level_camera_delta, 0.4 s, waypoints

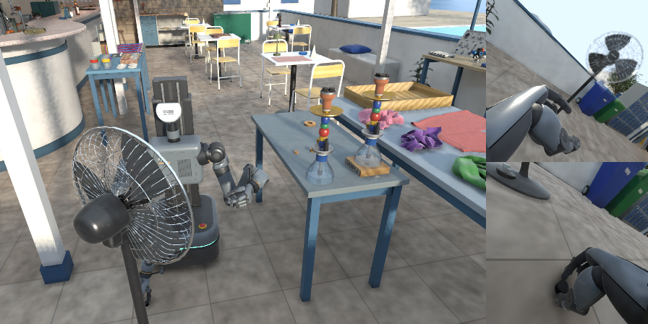R -537 1473 1276, 8 100 -3, -47 1 -88, 14, tips 17 24 123, 25 67 124, 6 44 74, -13 41 66. L -77 855 1308, -94 17 -30, -30 0 95, 28, tips 16 -16 124, 26 -77 125, 6 -43 75, -13 -40 67. Base. Camera 1492, -1 45 89, 100 1 0

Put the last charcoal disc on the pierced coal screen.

R499502500500500500496t499502501i500496501m500499501r500499501 L500500500500500500501t500500500i500500500m500500500r500500500 B500500500
